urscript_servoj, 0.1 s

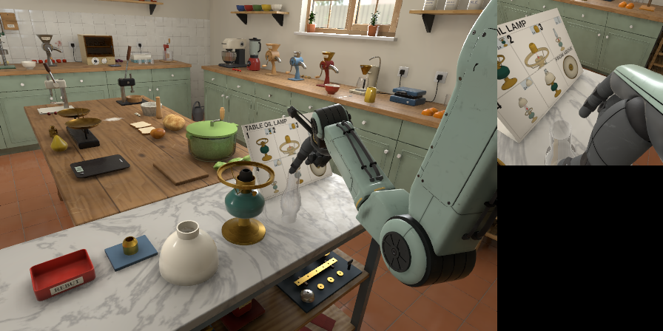R joints 21 1 112 -17 -69 65, 585 -221 231, 48 11 -87, 24 -97 0, 43, tips 19 13 149, 20 99 150, 8 52 86, -13 50 76. Torso joints 796. Camera -26 415 614, 74 -53 -41, -56 -82 4
servoj([0.3610, 0.0142, 1.9509, -0.2984, -1.2118, 1.1418])
rq_move(159)
set_thumb([0.019, 0.013, 0.149])
set_index([0.020, 0.099, 0.150])
set_middle([0.008, 0.052, 0.086])
set_ring([-0.013, 0.050, 0.076])
set_torso([0.796])

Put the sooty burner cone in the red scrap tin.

servoj([0.2841, 0.0146, 2.0001, -0.2925, -1.2670, 1.1208])
rq_move(148)
set_thumb([0.019, 0.010, 0.149])
set_index([0.020, 0.102, 0.150])
set_middle([0.008, 0.052, 0.089])
set_ring([-0.013, 0.048, 0.079])
